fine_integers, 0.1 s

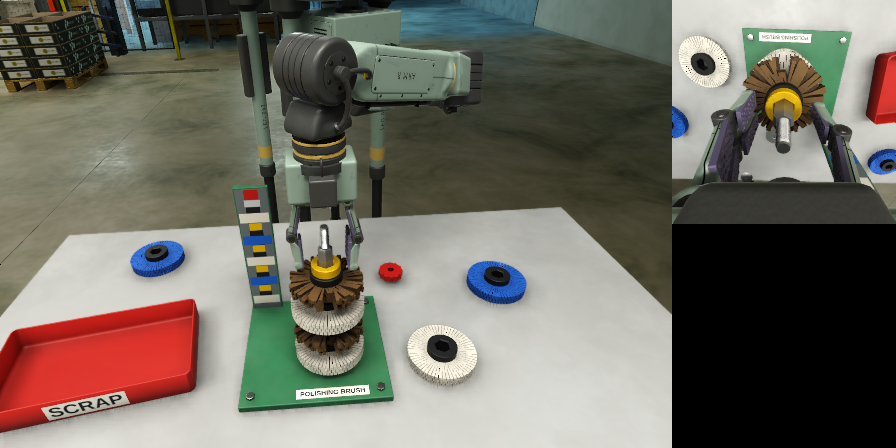R 657 -426 216, 1 0 -100, -50 -87 0, 60. Base. Camera 1049 -675 563, -69 47 -54, 58 82 -3
65658,-42634,21613,-30329,8141,-76,6008,0,0,0

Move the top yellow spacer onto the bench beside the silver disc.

65627,-42605,20825,-30368,8152,-35,2007,-12,6,-1
